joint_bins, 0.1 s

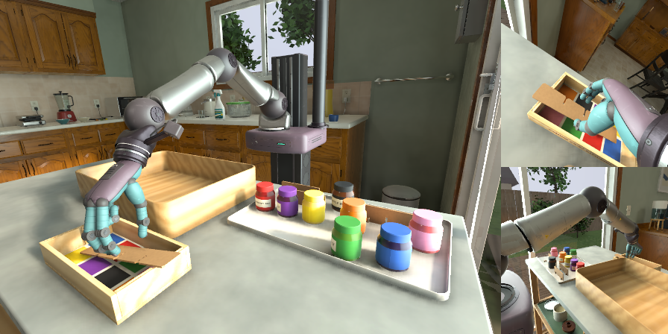R joints -1 68 14 44 -5 31 3, 820 136 66, 0 18 -98, 99 10 2, 44, tips 14 17 124, 24 77 125, 6 76 126, -10 41 66, -21 39 60. Torso joints 661. Base. Camera 1013 546 298, -78 -56 -27, -57 82 -5

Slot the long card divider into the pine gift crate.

129 130 130 129 129 126 127 117 128 128 128 128 128 128 128 128 128 128 128 128 128 128 128 128 128 128 128
